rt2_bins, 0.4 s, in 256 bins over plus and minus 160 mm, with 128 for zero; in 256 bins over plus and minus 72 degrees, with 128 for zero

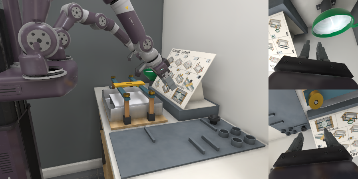R 550 -115 199, 60 9 -79, 0 99 12, 70. L 654 402 214, 71 -14 -69, 37 91 20, 26. Base. Camera 192 -804 406, 26 92 -30, 96 -27 -1

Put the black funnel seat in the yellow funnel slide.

0 141 112 126 126 121 127 65 128 128 128 128 128 128 184 128 128 128
